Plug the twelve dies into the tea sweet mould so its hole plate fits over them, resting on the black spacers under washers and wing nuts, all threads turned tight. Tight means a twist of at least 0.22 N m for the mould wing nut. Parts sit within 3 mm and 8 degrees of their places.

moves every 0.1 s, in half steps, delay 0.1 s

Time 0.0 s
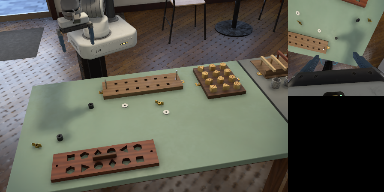C538 R424634512500600500413500451110e423536595

hold
B496500503
B487500512
B476499526
B465499542
R501498504 B456499553
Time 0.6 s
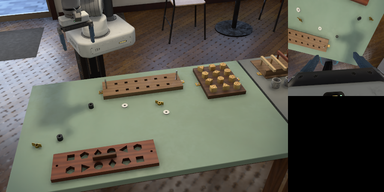C538 R423635518500600500414500449110e421536599

R502500501 B450499562
B449499568
R500500500 B453499571
B460498568
B470498560
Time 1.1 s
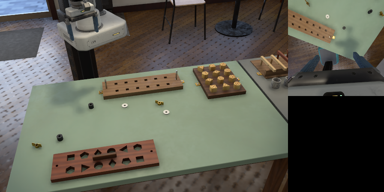C538 R426634541500600500422500438110e412536620

B482497543
B495497529
R501502496 B508496525
B518496533
B527496547
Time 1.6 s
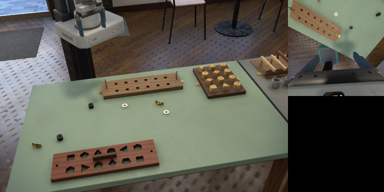C538 R434634547500600500427500431110e412536628

B535497564
B542499580
R504500501 B547501593
B549503601
B549504604
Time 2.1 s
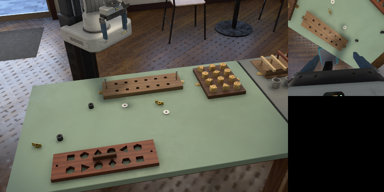C538 R464634540500600500437500423110e429536617

B546507600
B542509590
B533509575
B523510553
R494498500 B513514522
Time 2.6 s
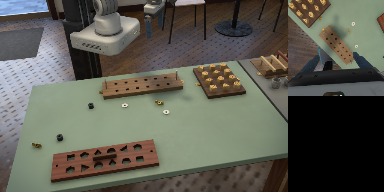C538 R506635543500600500458500409110e453536609

hold
R493498498
hold
R500500500
hold
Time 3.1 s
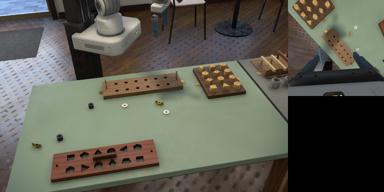C538 R509634543500600500460500408110e458536609

hold
hold
hold
R504500501500500500460 B500500500
R522500510500506500460
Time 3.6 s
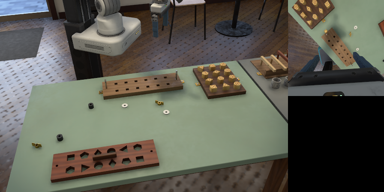C538 R509634543500600500460500408110e458536609

R548500521500510500460
R575500534500516500460
R594498541500520500460
R607500545500524500460
R610502546500524500465
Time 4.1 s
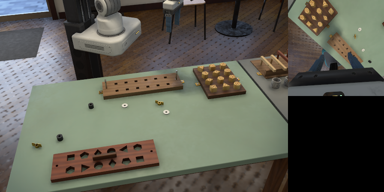C538 R526634550499600500449500414071e463537608

R610502546501524498500
R608502547501524498500
R606512546499526498500
R603526544500528500500
R596544540502530499500
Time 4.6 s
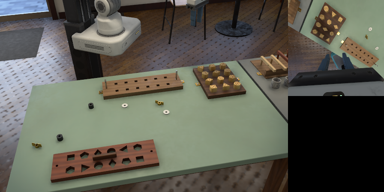C538 R553636562499600500431499428040e478542606

R586560535501532498500
R569574529499532498500
R558584526499530498500
R546592520499528498500
R538596516499528498500
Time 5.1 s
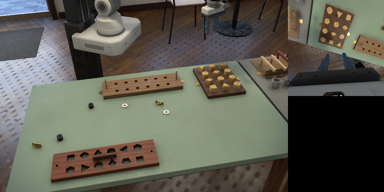C538 R572654570499600500414500449040e496552604

R529598512499526498500
R522600510502526499500
R514600506502524499500
R509598503499522498500
R505596503499522498500
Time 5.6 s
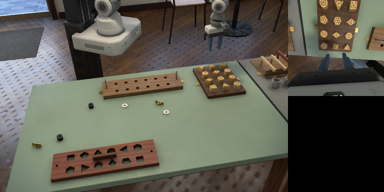C538 R579679573500600501405500470040e509564601

R503592503500520500500
R502576501500514500500
R501554502499510498500
R498526501
hold
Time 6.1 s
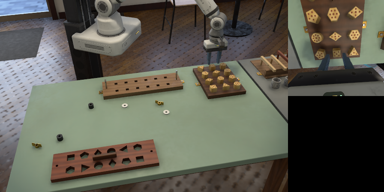C538 R580698573500600500401500483040e518575598

R500500500
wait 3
R497514497
R496528495501498502500
R497536497
R499530498
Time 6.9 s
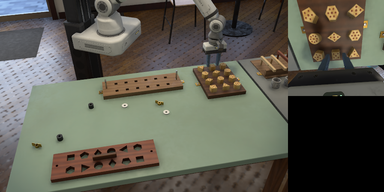C538 R579701573500600500401500483040e519577597

R500518500
hold
hold
hold
R498500501500500500476
hold
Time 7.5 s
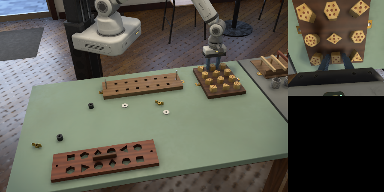C538 R579706573500600500402500483040e521580596

hold
R500498500
hold
hold
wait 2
R500488500
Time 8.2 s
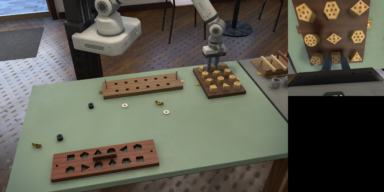C538 R579706573500600500402500483026e520580597

R500468500
R499442498
R497420497
R478420490
R447436476
